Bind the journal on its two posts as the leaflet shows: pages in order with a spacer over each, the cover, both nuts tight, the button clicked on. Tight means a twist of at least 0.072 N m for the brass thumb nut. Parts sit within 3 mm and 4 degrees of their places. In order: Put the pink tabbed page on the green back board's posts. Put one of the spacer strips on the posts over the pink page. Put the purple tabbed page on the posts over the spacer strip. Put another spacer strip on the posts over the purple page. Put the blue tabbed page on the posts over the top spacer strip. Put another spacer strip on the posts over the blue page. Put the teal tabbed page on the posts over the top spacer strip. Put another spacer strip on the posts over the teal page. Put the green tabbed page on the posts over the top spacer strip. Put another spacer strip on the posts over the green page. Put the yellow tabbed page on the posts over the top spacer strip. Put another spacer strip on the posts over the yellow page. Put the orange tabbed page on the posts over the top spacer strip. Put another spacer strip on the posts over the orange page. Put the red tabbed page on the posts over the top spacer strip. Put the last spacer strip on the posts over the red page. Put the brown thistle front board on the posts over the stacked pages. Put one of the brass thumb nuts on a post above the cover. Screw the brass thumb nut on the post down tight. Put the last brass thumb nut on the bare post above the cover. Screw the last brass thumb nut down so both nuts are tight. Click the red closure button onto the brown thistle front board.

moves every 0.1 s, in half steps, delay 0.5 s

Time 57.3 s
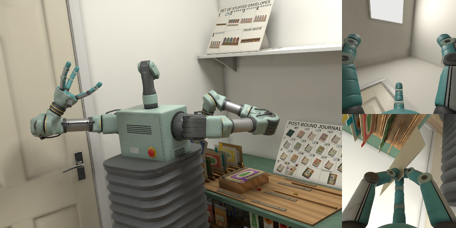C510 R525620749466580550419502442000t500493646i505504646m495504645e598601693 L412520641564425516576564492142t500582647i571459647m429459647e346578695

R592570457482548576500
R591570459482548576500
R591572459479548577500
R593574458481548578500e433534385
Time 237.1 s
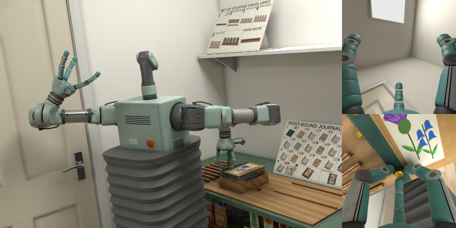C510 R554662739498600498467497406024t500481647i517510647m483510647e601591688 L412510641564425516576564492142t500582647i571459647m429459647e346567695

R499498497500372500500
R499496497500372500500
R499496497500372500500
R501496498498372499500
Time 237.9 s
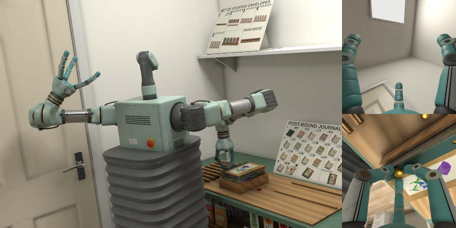C510 R554662739503600498594496466024t500481647i517510647m483510647e598577695 L412510641564425516576564492142t500582647i571459647m429459647e346567695

R501498498498372499500
R498498499500372500500
R499498497500380500500t500505500i496498500m504497500
R501498498500414500500t500506500m505497500
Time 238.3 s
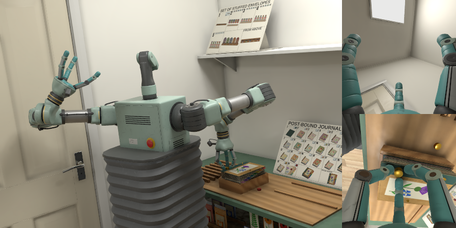C510 R554662739504600500590496542024t500481647i517510647m483510647e597570697 L412510642564425516576564492142t500582647i571459647m429459647e346567695

R501500498498454499500t500506500i496498500
R498500499500482500500t500501500i495497500m505497500
R500500500500500500500t500500499i499500500m505497500
R500500500500542500500t500505498i497498498m504498498
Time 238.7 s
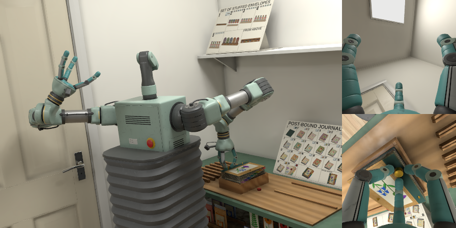C510 R554662739503600502534497594023t500481647i517510647m483510647e595564699 L412510642564425516576564492142t500582647i571459647m429459647e346567695

R501500498500590500500t500511496i492495495m509495494e506520496
R499500497500624500500t500514494i487492492m513493491
R500498500500634500500t500511495i488493494m511493493
R500498500500636500500t500511495i486493493m511492493
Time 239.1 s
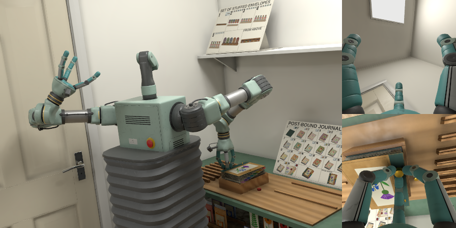C510 R554662739502600503505497600015t500484648i513508647m487507648e594561699 L411510641564425516576564492142t500582647i571459647m429459647e346567695

R500498500500638500500t500512494i485492492m513491492
R500498500501638498500t500513493i484492491
R500498500501636498500
R502498501501636498500
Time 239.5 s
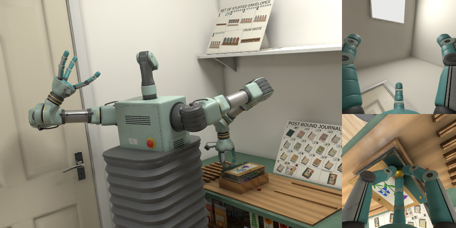C510 R554662739503600502545497589013t500486647i514507647m489507646e595564699 L412510641564425516576564492142t500582647i571459647m429459647e346567695

R502498501501636498500
R503498499500636500500
R503498499500636500500
R503498499500636500500
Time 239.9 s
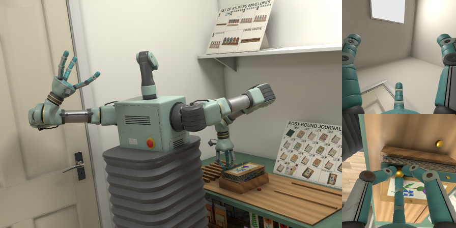C510 R554662739503600498599497517012t500486647i513507646m489507646e597571697 L411510641564425516576564492142t500582647i571459647m429459647e346567695

R501498498501636498500
R501498498501636498500t500513494i486491492m515491491
R501498498501636498500
R501498498500636500500
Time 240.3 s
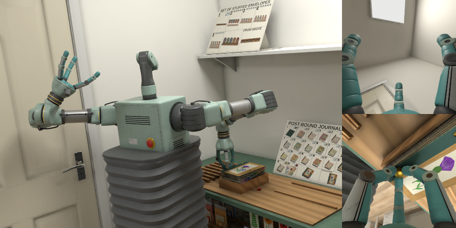C510 R554662739501600496579497439012t500486647i513507646m488506647e599578695 L411510641564425516576564492142t500582647i571459647m429459647e346567695

R501498498500636500500
R501498498500636500500
R501498498500636500500
R499498497500636500500
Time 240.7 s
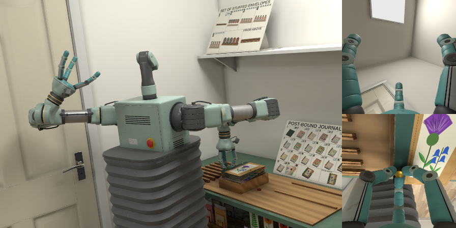C510 R554662739498600497508497400012t500486647i512508646m488506647e600585691 L411510642564425516576564492142t500582647i571459647m429459647e346567695

R499498497500636500500
R499498497500636500500
R499498497500636500500
R499498497500636500500
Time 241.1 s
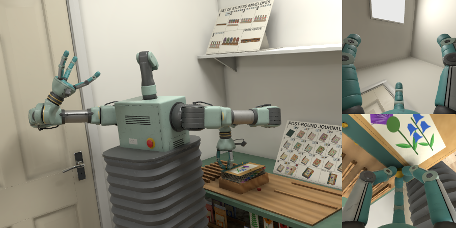C510 R554662739496600499432497427012t500487647i513508646m488507647e601594687 L412510642564425516576564492142t500582647i571459647m429459647e346567695

R498498499500636500500
R498498499500636500500
R498498499500630500500
R498498499500594500500
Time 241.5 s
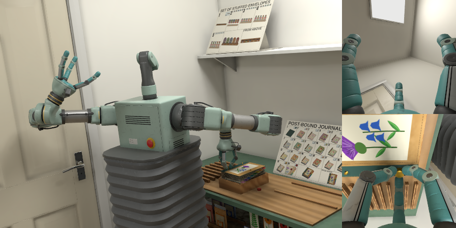C510 R554662739497600502400497501012t500487647i513508647m488507647e600602684 L412510641564425516576564492142t500582647i571459647m429459647e346567695

R498498499500550500500t500509496i488493493m511493493
R498496499500518500500t500503499i496498498m504498498
R498494499500506500500t500499500i501500500m499500500
Rt500498500i502501500m498501500
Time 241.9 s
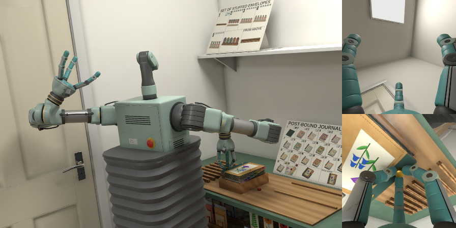C510 R555662739500600504433497574012t500487647i513508647m488507646e598610682 L412510641564425516576564492142t500582647i571459647m429459647e346567695

Rt500497500i503502500m497501500
Rt500496500i503502500m497502500
Rm497502500
Ri501500500
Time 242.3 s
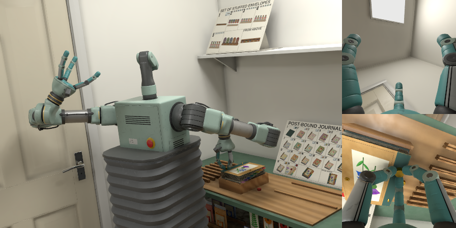C510 R554662739501600503461497592013t500486647i514508647m488508647e596614683 L412510641564425516576564492142t500582647i571459647m429459647e346567695

hold
Rm499500500
R501498498500494500500
R501498498500456500500
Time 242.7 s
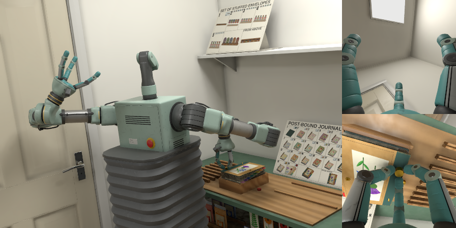C510 R554662739501600503461497592021t500482647i517510647m485509647e596613683 L412510641564425516576564492142t500582647i571459647m429459647e346567695

R501498498500414500500
R499498497500382500500
R498498499499372502500
R500498500499370502500
R500496500497368501500
R501496498500368500500
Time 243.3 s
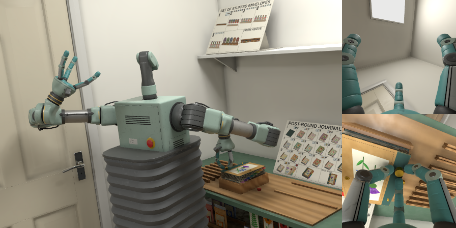C510 R554662739501600503459497591023t500481647i518510647m483510647e596613683 L412510641564425516576564492142t500582647i571459647m429459647e346567695

R499496497500368500500
R499498497500370500500
R500498500500370500500
R500498500500370500500
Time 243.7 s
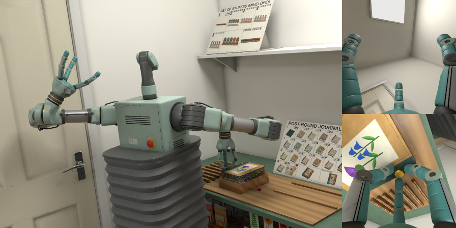C510 R554662739498600502407497536023t500481647i518510647m483510647e599606683 L412510641564425516576564492142t500582647i571459647m429459647e346567695

R500498500500370500500
R498498499498368499500
R498498499497368501500
R498496499497368501500
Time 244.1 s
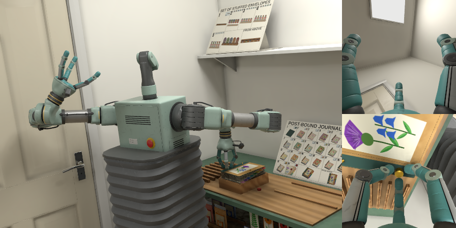C510 R554662739497600500410497457023t500481647i518510647m483510647e600597686 L412510641564425516576564492142t500582647i571459647m429459647e346567695

R498496499499370502500
R498496499500370500500
R499498497500370500500
R499498497500370500500
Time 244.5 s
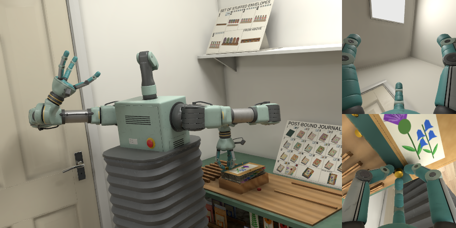C510 R555662739498600497467497406023t500481647i518510647m483510647e600590689 L412510641564425516576564492142t500582647i571459647m429459647e346567695

R499498497499370502500
R499496497499368502500
R499496497499368502500
R498498499500368500500
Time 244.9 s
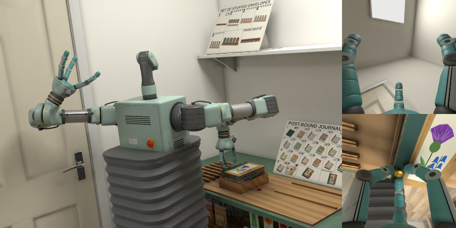C510 R554662739501600496545496411023t500481647i518510647m483510647e599582693 L412510642564425516576564492142t500582647i571459647m429459647e346567695

R498498499500376500500t500506500i495498500m504498500
R499500497500412500500m505497500
R499502497500454500500t500507500i495497500
R501502498500484500500t500501499i494497500m505497500
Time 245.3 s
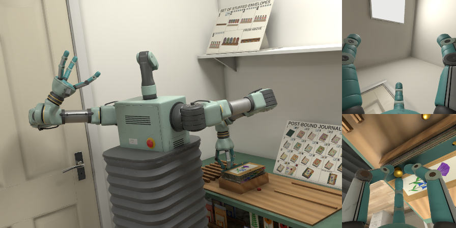C510 R554662739503600497595496470023t500481647i518510647m483510647e598575696 L412510642564425516576564492142t500582647i571459647m429459647e346567695

R503502499500500500500t500503498i498499499m502499499
R503502499500540500500t500507497i493496496m508496496e499506502
R501500498500582500500t500513494i488493492m513493492
R500500500500614500500t500515493i484491490m515491490
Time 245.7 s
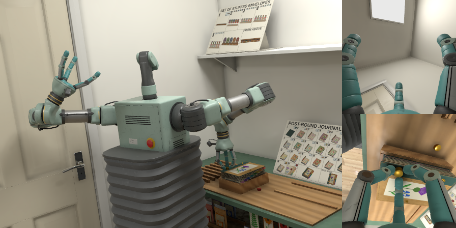C510 R554662739504600500591496542017t500484648i515509647m485508647e597569697 L412510642564425516576564492142t500582647i571459647m429459647e346567695

R502500501500626500500m515491491
R502500501500628500500
R503498499500626500500
R503500499500626500500
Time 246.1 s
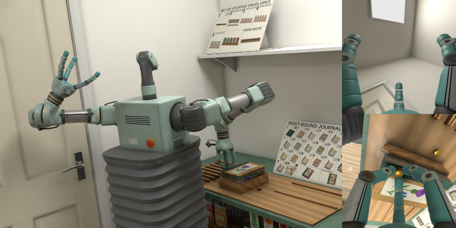C510 R554662739504600500590496544014t500485647i513507647m487507647e596569697 L411510641564425516576564492142t500582647i571459647m429459647e346567695

R501500498500626500500
R501498498500626500500
R501498498498626499500
R501498498498624499500
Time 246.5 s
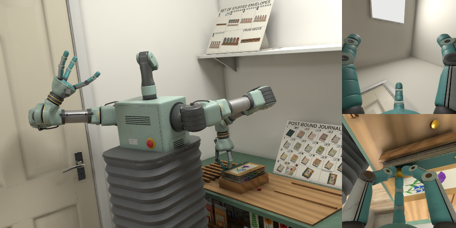C510 R554662739503600497596496474012t500486647i512507647m488507646e598574696 L411510641564425516576564492142t500582647i571459647m429459647e346567695

R501498498499626497500
R501498498501626498500
R501498498501626498500m514490491
R501498498500624500500
